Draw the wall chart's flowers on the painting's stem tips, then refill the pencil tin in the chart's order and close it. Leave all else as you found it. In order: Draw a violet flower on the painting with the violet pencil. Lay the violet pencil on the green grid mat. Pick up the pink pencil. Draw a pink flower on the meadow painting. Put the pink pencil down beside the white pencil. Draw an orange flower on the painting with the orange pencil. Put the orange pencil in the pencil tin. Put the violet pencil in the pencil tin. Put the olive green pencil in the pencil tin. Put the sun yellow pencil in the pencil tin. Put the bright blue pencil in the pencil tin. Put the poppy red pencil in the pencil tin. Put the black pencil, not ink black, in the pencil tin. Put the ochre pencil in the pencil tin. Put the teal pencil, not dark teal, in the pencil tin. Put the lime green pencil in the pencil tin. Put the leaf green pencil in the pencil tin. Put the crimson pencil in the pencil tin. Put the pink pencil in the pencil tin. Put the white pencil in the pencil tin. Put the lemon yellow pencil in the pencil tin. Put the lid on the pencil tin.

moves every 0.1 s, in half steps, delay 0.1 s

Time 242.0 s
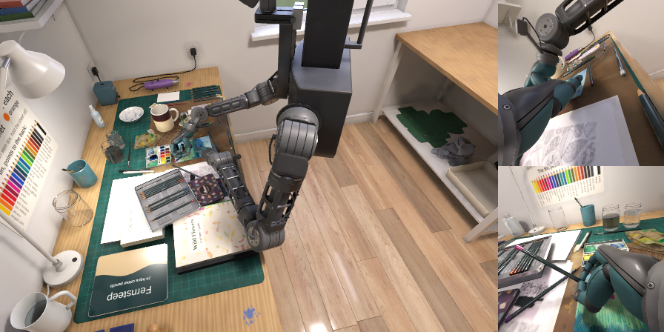C548 R413722464509571430401501488000t518537605i519553608m507545563r490543556e516688538 L446733465484596522555527421022t555396575i523365607m505353608r485364606e505697353

R492502503
R493502495
R498502490
R506502489
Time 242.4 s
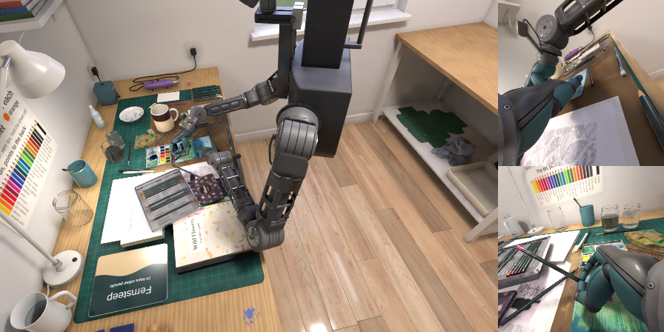C548 R411722464509571430401501488000t518537605i519553608m507545563r490543556e515688538 L446733465484596522555527421021t555396575i523366607m505353609r485364607e505697353

R511500494 L509524493
R514502502
R509502509
R500502510
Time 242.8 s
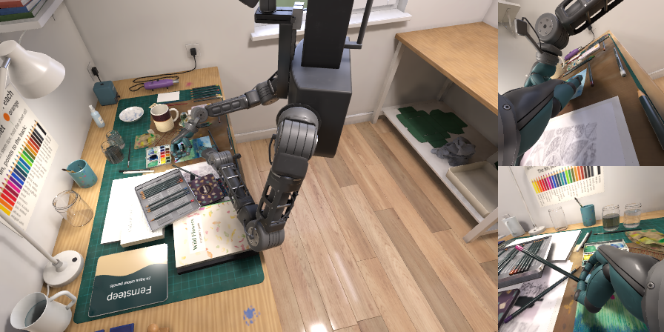C548 R413722465509571430401501488000t518537605i519553608m507545563r490543556e516689538 L446733465484596522555527421021t555396575i523366607m504353609r485364606e505697353

R493502505
R491500495 L507524491
R498502486
R506502487
